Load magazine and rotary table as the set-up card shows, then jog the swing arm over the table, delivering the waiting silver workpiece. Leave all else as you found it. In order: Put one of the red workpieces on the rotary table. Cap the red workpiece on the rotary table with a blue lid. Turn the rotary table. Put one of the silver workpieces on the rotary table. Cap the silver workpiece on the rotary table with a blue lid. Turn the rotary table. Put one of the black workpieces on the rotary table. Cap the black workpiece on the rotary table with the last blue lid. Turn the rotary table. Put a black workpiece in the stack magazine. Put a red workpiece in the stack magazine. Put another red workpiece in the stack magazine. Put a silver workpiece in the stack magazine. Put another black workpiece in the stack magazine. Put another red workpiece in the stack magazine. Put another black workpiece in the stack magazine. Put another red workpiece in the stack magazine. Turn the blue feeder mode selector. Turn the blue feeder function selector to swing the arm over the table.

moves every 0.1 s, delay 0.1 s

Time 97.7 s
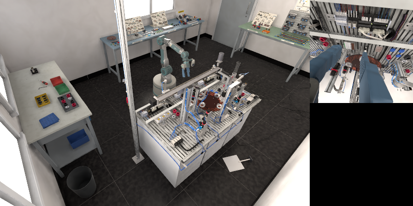C543 R607793689522586455589501545051e527721785

R499474501e500479500
R499475500e500479500
R499478500e500479500
R500480501e500479500
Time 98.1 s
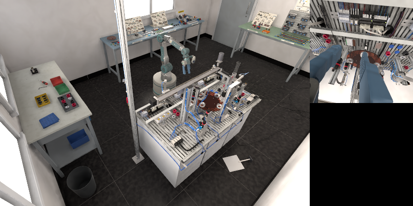C543 R607783688522586455589501545051e527712785

R500484501e501479499
Re501486499
hold
R499499501
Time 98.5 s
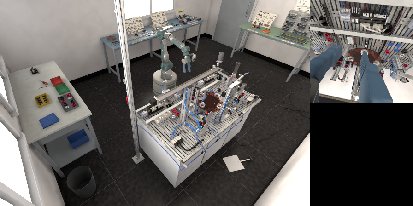C543 R607780689522587455590501545051e528706785

hold
hold
R511506499501496501500
R524514498502491501500
